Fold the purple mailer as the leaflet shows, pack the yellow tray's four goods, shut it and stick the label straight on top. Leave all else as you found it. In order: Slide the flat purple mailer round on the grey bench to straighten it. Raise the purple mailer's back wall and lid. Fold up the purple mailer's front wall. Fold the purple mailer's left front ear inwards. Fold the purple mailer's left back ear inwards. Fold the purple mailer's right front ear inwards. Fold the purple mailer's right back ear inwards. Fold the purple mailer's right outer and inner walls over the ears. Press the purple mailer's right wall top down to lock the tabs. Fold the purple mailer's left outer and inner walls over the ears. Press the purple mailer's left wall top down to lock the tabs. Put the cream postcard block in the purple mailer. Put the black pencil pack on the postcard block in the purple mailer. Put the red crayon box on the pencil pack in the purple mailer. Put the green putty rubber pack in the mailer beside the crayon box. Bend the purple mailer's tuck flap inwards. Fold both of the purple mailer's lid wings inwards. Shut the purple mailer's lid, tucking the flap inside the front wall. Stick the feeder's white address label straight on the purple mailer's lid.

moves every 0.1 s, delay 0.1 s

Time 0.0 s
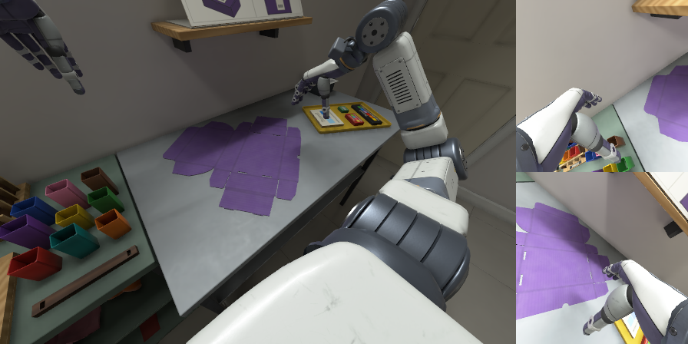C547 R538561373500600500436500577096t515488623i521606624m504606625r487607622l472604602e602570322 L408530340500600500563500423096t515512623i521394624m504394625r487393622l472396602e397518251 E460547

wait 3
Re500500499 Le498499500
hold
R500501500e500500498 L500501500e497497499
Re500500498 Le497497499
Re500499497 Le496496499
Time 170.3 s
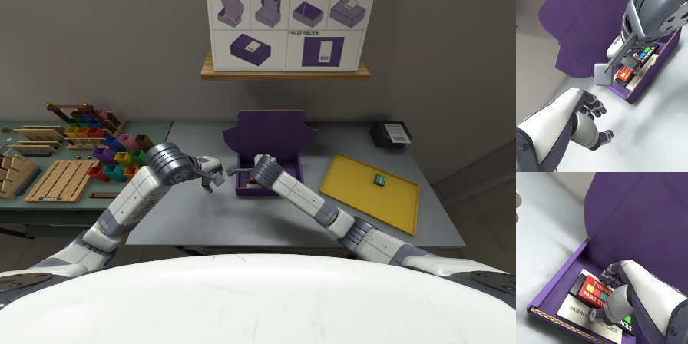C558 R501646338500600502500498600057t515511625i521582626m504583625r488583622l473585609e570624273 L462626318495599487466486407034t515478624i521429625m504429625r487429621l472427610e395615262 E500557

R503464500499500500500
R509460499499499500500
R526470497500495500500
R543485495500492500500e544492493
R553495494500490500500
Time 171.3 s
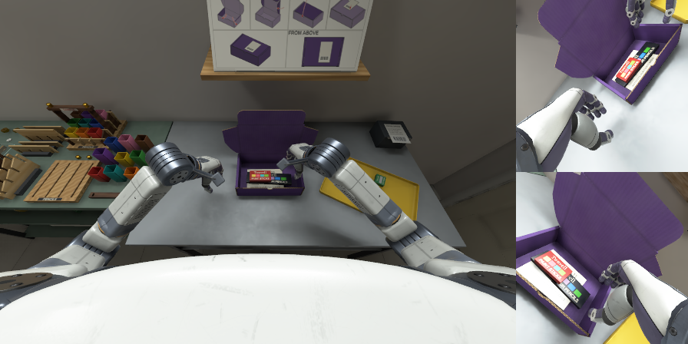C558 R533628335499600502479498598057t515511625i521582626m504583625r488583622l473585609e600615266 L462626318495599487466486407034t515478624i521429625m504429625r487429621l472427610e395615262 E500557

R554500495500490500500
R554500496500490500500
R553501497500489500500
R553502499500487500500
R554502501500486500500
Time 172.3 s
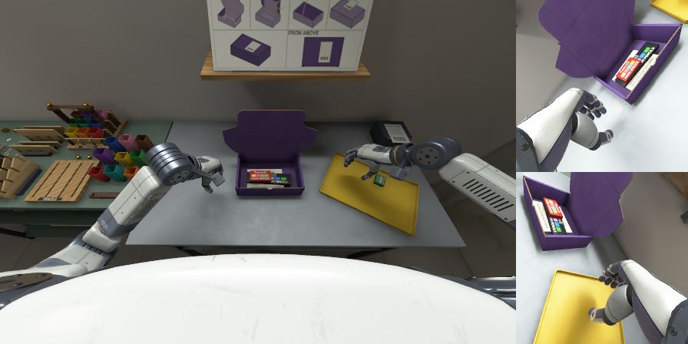C558 R587629333499600501441499580057t515511625i521582626m504583625r488583622l473585609e636572240 L462626318495599487466486407034t515478624i521429625m504429625r487429621l472427610e395615262 E500557

R554505504500484500500e496512505
R552505505500484500500
R549508504500484499500
R542512504500486499500
R526519502
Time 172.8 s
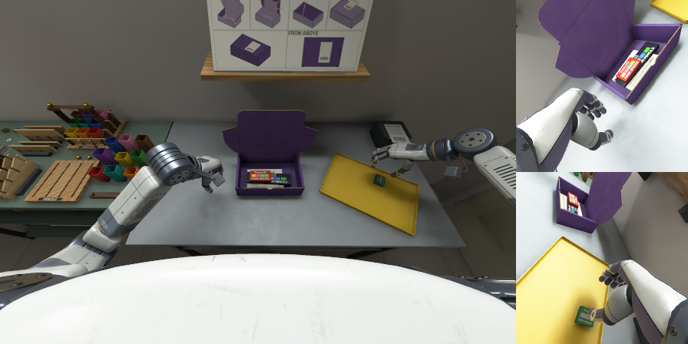C558 R617632336498600501419498558057t515511625i521582626m504583625r488583622l473585609e634578243 L462626318495599487466486407034t515478624i521429625m504429625r487429621l472427610e395615262 E500557

R510522501500497500500
R501516499
hold
hold
hold
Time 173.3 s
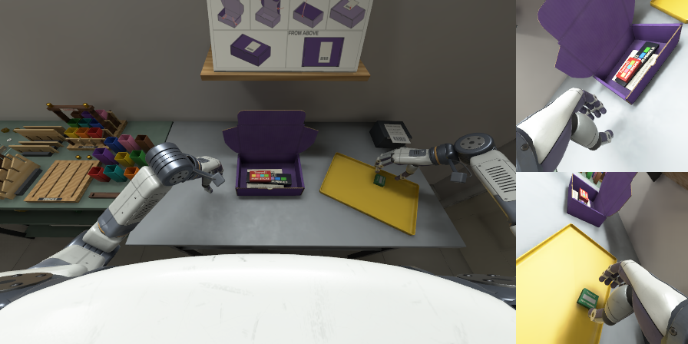C558 R624640336498600501415498552057t515511625i521582626m504583625r488583622l473585609e632583247 L462626318495599487466486407034t515478624i521429625m504429625r487429621l472427610e395615262 E500557

hold
R500509500
R500519500500501499500
R500523501
R500520501500501500500
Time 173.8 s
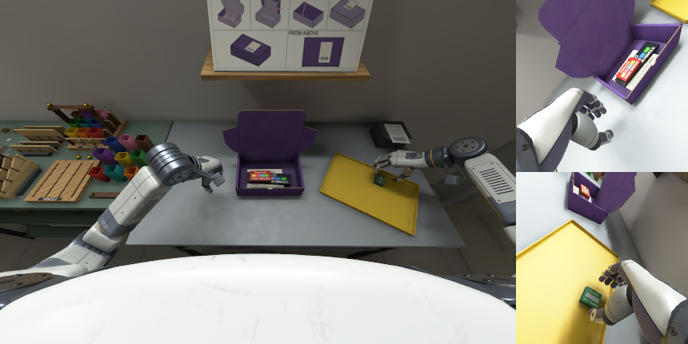C558 R624645336499600501415499553057t515511625i521582626m504583625r488583622l473585609e631585248 L462626318495599487466486407034t515478624i521429625m504429625r487429621l472427610e395615262 E500557

R500518500
R500516500
R500510500
hold
hold
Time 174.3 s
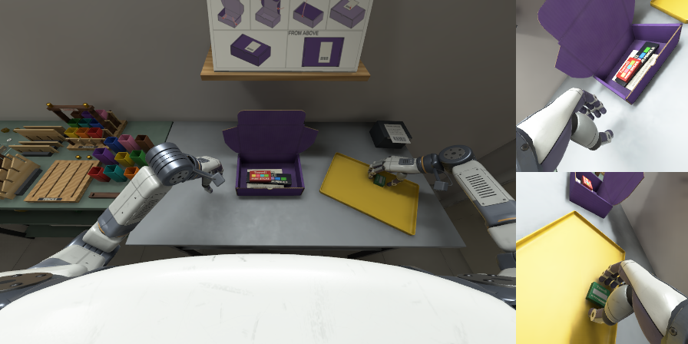C558 R624652336499600501416498554057t515511625i521582626m504583625r488583622l473585609e629589249 L462626318495599487466486407034t515478624i521429625m504429625r487429621l472427610e395615262 E500557

Rt500505500i500496500m500496501r500495500l500496500
hold
Ri500495500m500495501r500495500l500496500
Rt500504500i500495500m500495500r500495500l500497500
Rt500504500i500494500m500494500r500495500l500496500
Rt500504500i500494500m500494500r500494500
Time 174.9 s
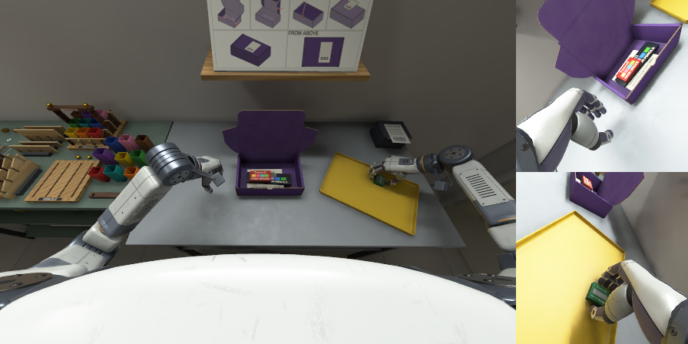C558 R624652336499600501416498553045t515516625i521575626m504576626r488576622l473579609e629589249 L462626318495599487466486407034t515478624i521429625m504429625r487429621l472427610e395615262 E500557

Rt500505500i500494500m500494500r500494500l500496500
Rt499505500i500494500m500494500r500494500l500496500
R500501500t499505500i500493500m500494500r500494500
Rt500501499i500498499m500497499r500494500l500496500
Rt500506499i500497499m500499499r500495500l500491500
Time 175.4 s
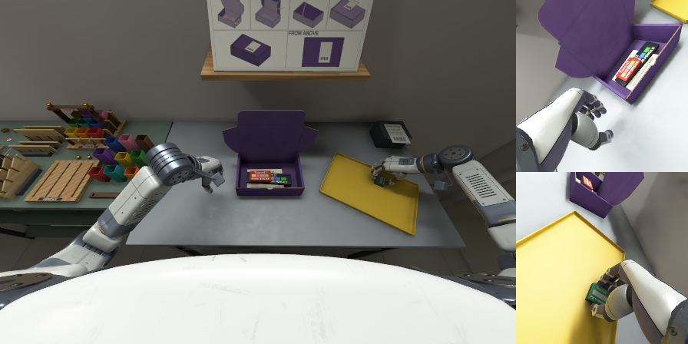C558 R624652336499600501416498553033t515520625i521567626m504568626r488567622l473573609e629589249 L462626318495599487466486407034t515478624i521429625m504429625r487429621l472427610e395615262 E500557

Rt501511498i500496499m500499499r500498499
Rt500513498i500495499r500498499
Rt500514497m500498499
Rt500511498r500498499
hold
hold
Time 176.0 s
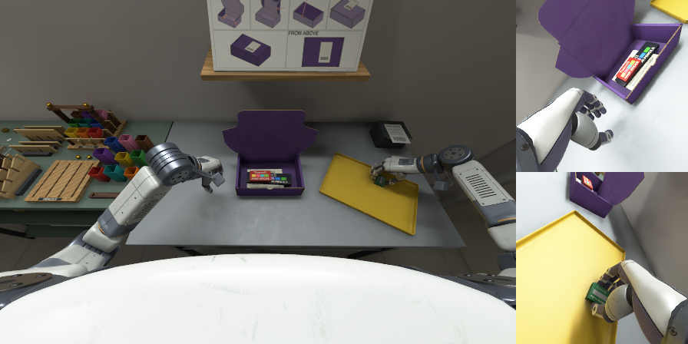C558 R624652336499600501415499553032t516521624i521567626m504568625r487566622l473565609e629589249 L462626318495599487466486407034t515478624i521429625m504429625r487429621l472427610e395615262 E500557

Rr500499500
R500499500
R500495500
R500488500
R500477500500501500500
R501468500500503500500i499494498r501498499
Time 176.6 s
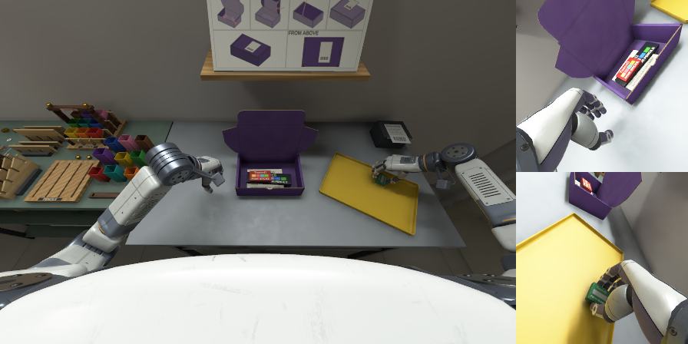C558 R624649336499600501416498553032t516521624i521568626m504568625r487566622l473565609e629588248 L462626318495599487466486407034t515478624i521429625m504429625r487429621l472427610e395615262 E500557

R501462500500508500500t499511498e513475488
R498460500500514500500e515468483
R485466498500517500500i500494499
R470474497500517501500
R456485496500514501500t500509498i500495499r500499500
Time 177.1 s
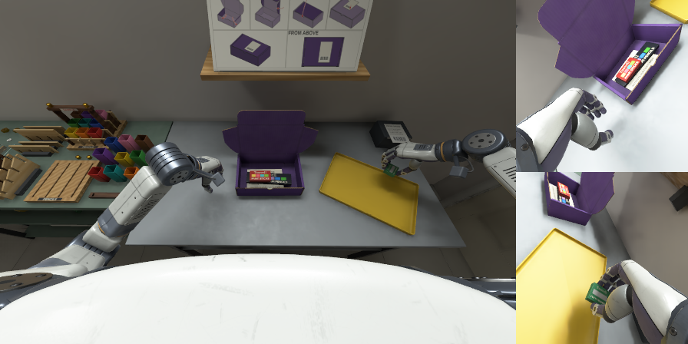C558 R620631336500600501428499570032t515521624i521567625m504568625r488566622l473565609e636575241 L462626318495599487466486407034t515478624i521429625m504429625r487429621l472427610e395615262 E500557

R449494496500511501500t500510498
R446499496500510500500t500512498i500494499
R446500496500511500500r500498499
R445499495500511501500
R444499495500511501500i500493498m500497499
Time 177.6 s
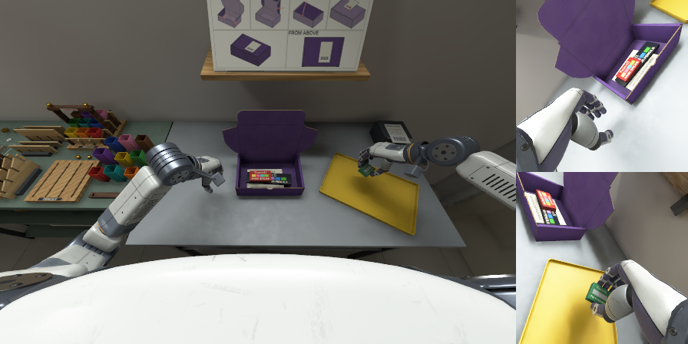C558 R594628334500600501444499583032t515522624i521568626m504569625r487567622l473565609e638566239 L462626318495599487466486407034t515478624i521429625m504429625r487429621l472427610e395615262 E500557

R445500496500511501500
R446500497500511501500
R446501499500511500500
R446501501500512500500
R446501504500513500500
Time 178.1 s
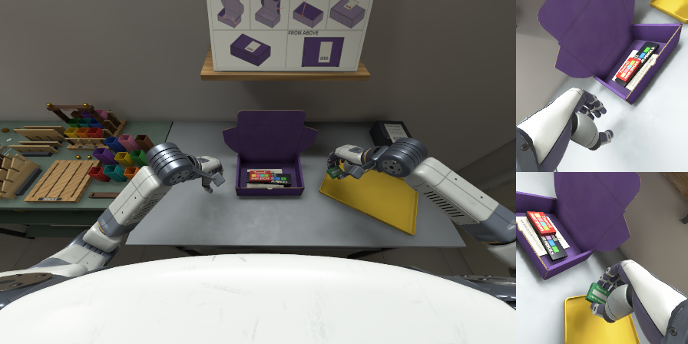C558 R565628332499600501461499592031t515521624i521567625m504568625r487566621l473565609e630587246 L462626318495599487466486407034t515478624i521429625m504429625r487429621l472427610e395615262 E500557

R445502505500514500500
R446503507500514500500
R447504508500514500500
R447503508500514500500
R449503507500514500500
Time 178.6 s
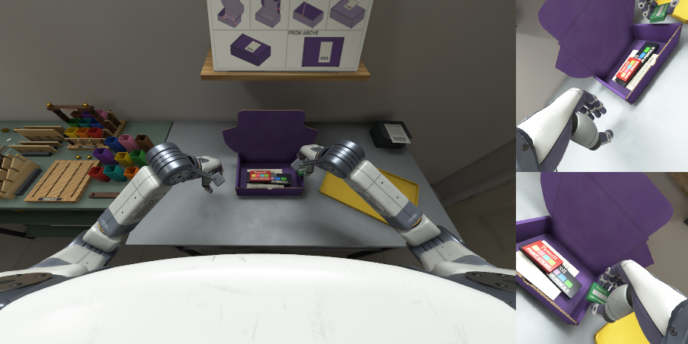C558 R537630335499600501485499599031t515521624i521567625m504568625r487566621l473565609e606611263 L462626318495599487466486407034t515478624i521429625m504429625r487429621l472427610e395615262 E500557

R458502505500511500500
R470502504500508499500
R485501502
R495501500501501500500
hold
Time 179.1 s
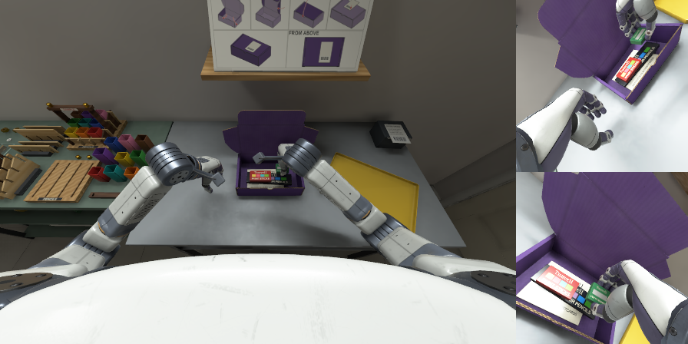C558 R521630337500600501500499600031t515521624i521567625m504568625r487566621l473565609e585619274 L462626318495599487466486407034t515478624i521429625m504429625r487429621l472427610e395615262 E500557

hold
R500500500
R500507500
R500519501
R501528500
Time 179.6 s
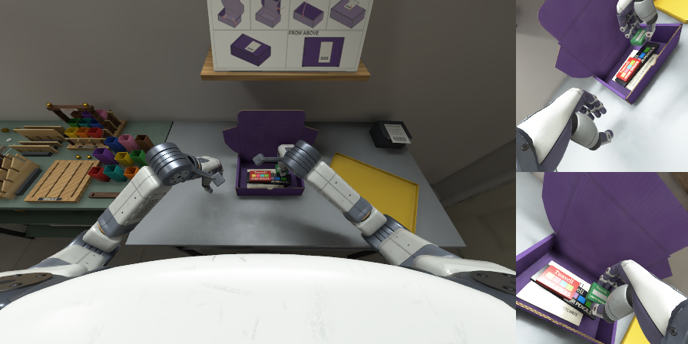C558 R521632337500600502500498600031t515521624i521567625m504568625r487566621l473565609e585620273 L462626318495599487466486407034t515478624i521429625m504429625r487429621l472427610e395615262 E500557

R501528500
R500525500
R500521500500500500500
R500514500
R500506500
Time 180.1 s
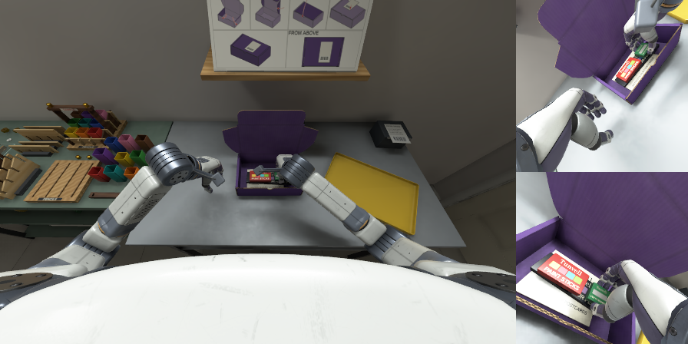C558 R521645337500600501500499600031t515521624i521567625m504568625r487566621l473565609e586622267 L462626318495599487466486407034t515478624i521429625m504429625r487429621l472427610e395615262 E500557

hold
hold
hold
Rt500506499i499497499m500499500r500499500 Lt500503500i500497500m500496500r500496500l500496500
Rt501500500i500499500m500499500r500499500
Rt500498500i500502500m500502500r500502500l500502500
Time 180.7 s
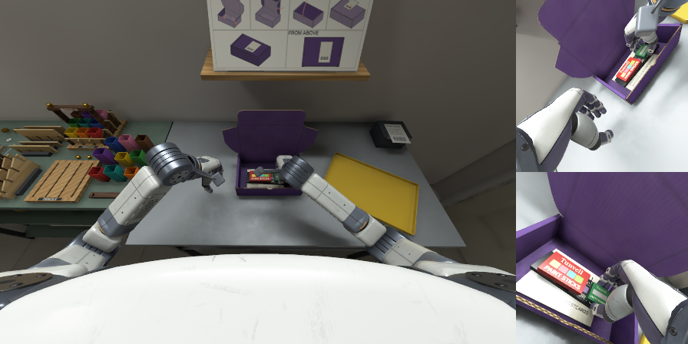C558 R521646338500600502500498600032t515521624i521568625m504568625r487567621l473565609e586622266 L462626318495599487466486407035t515478624i521428625m504428625r487428621l472426610e395615262 E500557

Rt500496500i500504500m500504500r500505500l500505500
Rt499493500i500511500m500510500r501507500l500515500
Rt499494500m500508500r500510500
Rt500498500i500506500l500510499
Ri500501500
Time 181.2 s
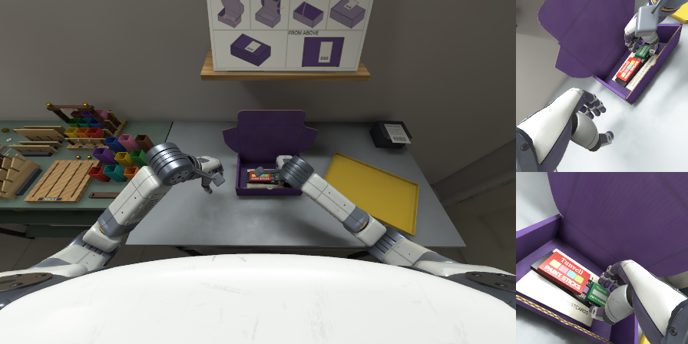C558 R521646338500600502500498600048t515514625i521577626m504577625r488574622l473578610e586622266 L462626318495599487466486407040t515480624i521426625m504425625r487425621l472423610e395615262 E500557

hold
Rt500501500
R500499500
hold
R500494500
R500485500
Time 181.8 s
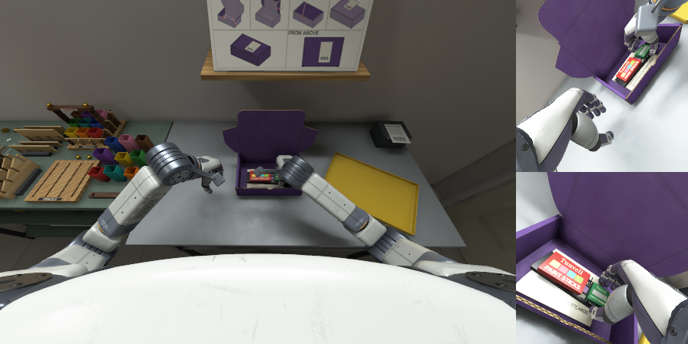C558 R521646338500600502500498600048t515515625i521578626m504578625r487579622l473581609e586622266 L462626318495599487466486407040t515480624i521426625m504425625r487425621l472423610e395615262 E500557

R500475501
R500468500e498494517
R500467500
R500472500
R506481500499497502500 L503500500
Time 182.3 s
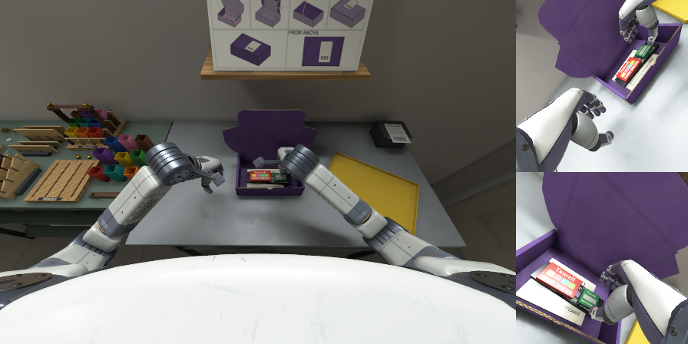C558 R521633338500600502500498600048t515515625i521578626m504578625r487579622l473581609e586620272 L462626318495599487466486407040t515480624i521426625m504425625r487425621l472423610e395615262 E500557

R517489499499493506500 L508500500
R528493499499489509500 L513501500
R534494499499486510500 L518502500
R534494499500485511500 L522502501
R534494499500486512500 L525502501
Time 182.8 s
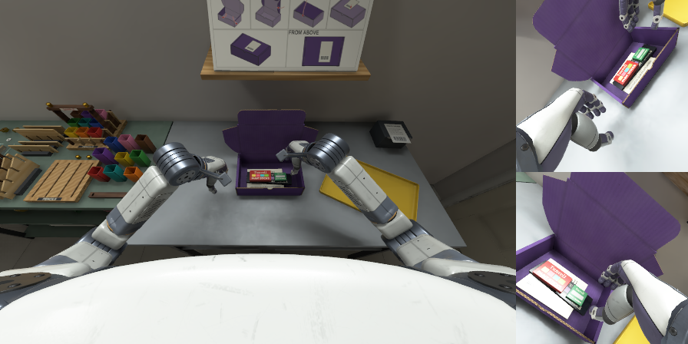C558 R530627337489599499486499599048t515515625i521578626m504578625r487579622l473581609e598616267 L466627318495599487466486407040t515480624i521426625m504425625r487425621l472423610e399617265 E500557

R533494499499486511500 L526502501
R533493499499486511500 L527503501
R533493499499486511500 L527503501
R533494499499486512500 L527503501
R532494500500486512500 L527502501
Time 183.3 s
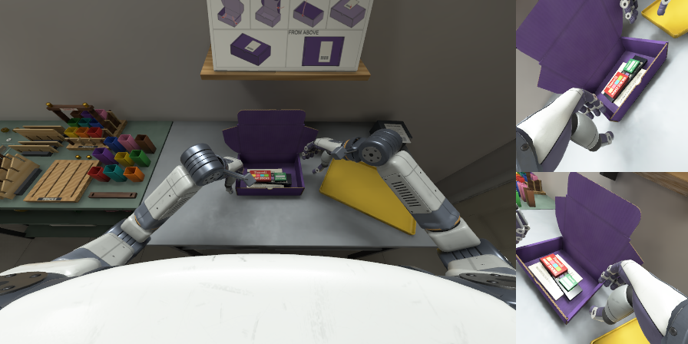C558 R547623336471595493462495592048t515515625i521578626m504578625r487579622l473581609e617604254 L480628318495599487466486407040t515480624i521426625m504425625r487425621l472423610e411620271 E500557

R530493501500486512500 L527503501
R527490504501487513500 L528503501
R523488507503489515500 L528503501
R517486511505492516500 L527503501
R511485514506495516500 L527502501e518498510
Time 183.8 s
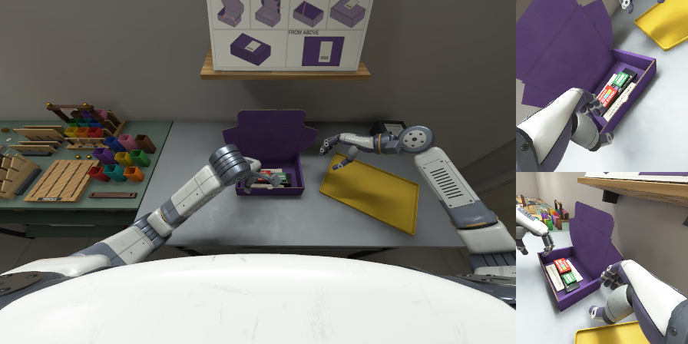C558 R561618338452587486444482581048t515515625i521578626m504578625r487579622l473581609e623599250 L495629319495599487466486407040t515480624i521426625m504425625r487425621l472423610e424622276 E500557

R505483517507497516500 L527502501e514493515
R500483519508499516500 L527503501e512490519
R496483520508501516500 L527503501e511490519
R494483521508503516500 L526502501e512489519
R493483521508503516500 L524502500e510488518
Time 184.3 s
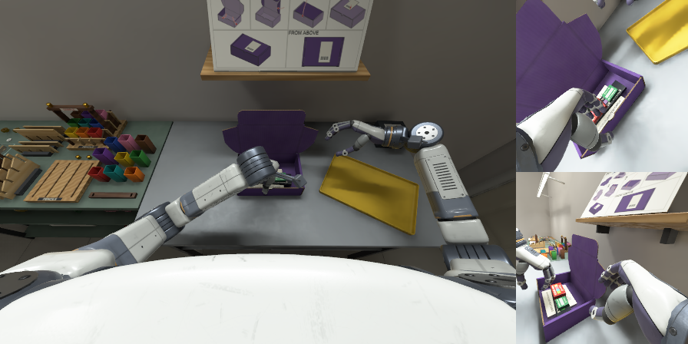C558 R563609347429571494450455574048t515515625i521578626m504578625r487579622l473581609e615606255 L509631319495599487466486407040t515480624i521426625m504425625r487425621l472423610e432619284 E500557

R493483521508503516500 L520502500e508488517
R493484521508503516500 L516502501e506489515
R493485519507503514500 L512501501e505491512
R495489513505502510500 L508500500e503494507
R497495506
